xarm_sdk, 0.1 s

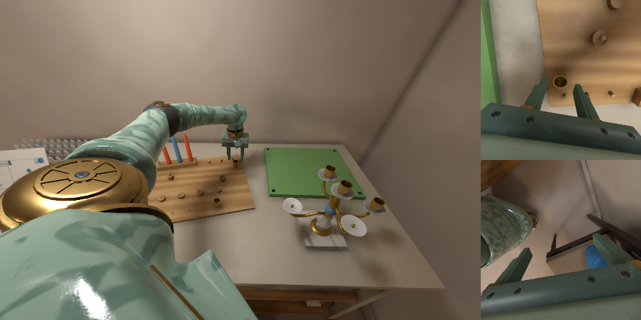R 304 -399 772, 0 0 -100, 58 -82 0, 110. L 492 547 873, -1 0 -100, -71 70 1, 46. Base. Head 50 41. Camera 118 65 1389, 48 58 -66, 77 -64 0
right.set_servo_cartesian([303.9, -399.1, 771.5, 180.0, -0.1, 35.4])
right.set_gripper_position(850)
left.set_servo_cartesian([492.4, 547.0, 873.4, 179.6, -0.5, -134.6])
left.set_gripper_position(359)
base.move(0.0, 0.0, 0.0)
head.move(50.1, 41.1)

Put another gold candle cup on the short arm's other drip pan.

right.set_servo_cartesian([303.9, -399.1, 771.6, 180.0, -0.1, 35.4])
left.set_servo_cartesian([493.6, 546.9, 852.2, 179.7, -0.4, -134.6])
base.move(0.1, 0.0, 0.0)
